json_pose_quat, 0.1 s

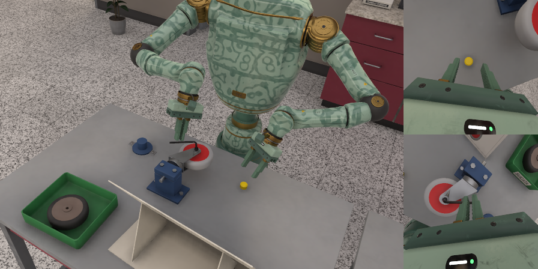R 507 -74 178, 40 2 -92, 69 -67 29, 8. L 437 169 82, 42 -27 -87, -54 -84 0, 50. Base. Camera 1335 371 966, -71 -31 -64, -44 89 6
{"right": {"position": [0.507, -0.074, 0.178], "rotation": [0.076, 0.893, 0.401, 0.188], "gripper": 0.008}, "left": {"position": [0.437, 0.169, 0.082], "rotation": [0.076, 0.927, -0.272, 0.248], "gripper": 0.050}, "base": [0.000, 0.000, 0.000]}

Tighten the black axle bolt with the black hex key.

{"right": {"position": [0.512, -0.071, 0.178], "rotation": [0.055, 0.926, 0.350, 0.134], "gripper": 0.009}}
